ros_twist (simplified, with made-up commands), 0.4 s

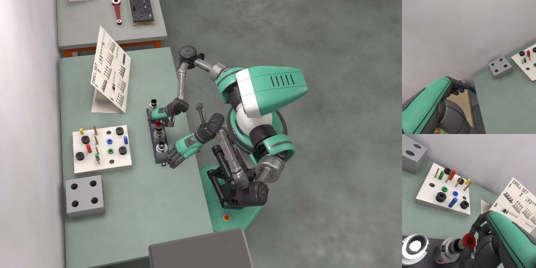R 411 -237 166, 0 0 -100, 82 -57 1, 13, tips 17 27 106, 17 66 108, 6 45 63, -10 42 56, -22 41 51. L 438 153 539, 0 0 -100, -100 0 0, 96, tips 15 12 123, 21 -106 124, 4 -106 125, -13 -107 122, -28 -104 102. Base. Camera 734 785 1834, -26 -46 -85, -92 38 8

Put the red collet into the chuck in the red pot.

right_twist: {linear: {x: -0.001, y: 0.002, z: -0.034}, angular: {x: 0.00, y: 0.00, z: 0.00}}
right_gripper: {position: 0.000}
right_thumb: {thumb_x: 0.000, thumb_y: 0.000, thumb_z: 0.000}
right_index: {index_x: 0.000, index_y: 0.000, index_z: 0.000}
right_middle: {middle_x: 0.000, middle_y: 0.000, middle_z: 0.000}
right_ring: {ring_x: 0.000, ring_y: 0.000, ring_z: 0.000}
right_little: {little_x: 0.000, little_y: 0.000, little_z: 0.000}
left_twist: {linear: {x: 0.000, y: 0.000, z: 0.000}, angular: {x: 0.00, y: 0.00, z: 0.00}}
left_gripper: {position: 0.096}
left_thumb: {thumb_x: 0.000, thumb_y: 0.000, thumb_z: 0.000}
left_index: {index_x: 0.000, index_y: 0.000, index_z: 0.000}
left_middle: {middle_x: 0.000, middle_y: 0.000, middle_z: 0.000}
left_ring: {ring_x: 0.000, ring_y: 0.000, ring_z: 0.000}
left_little: {little_x: 0.000, little_y: 0.000, little_z: 0.000}
cmd_vel: {linear: {x: 0.000, y: 0.000}, angular: {z: 0.000}}
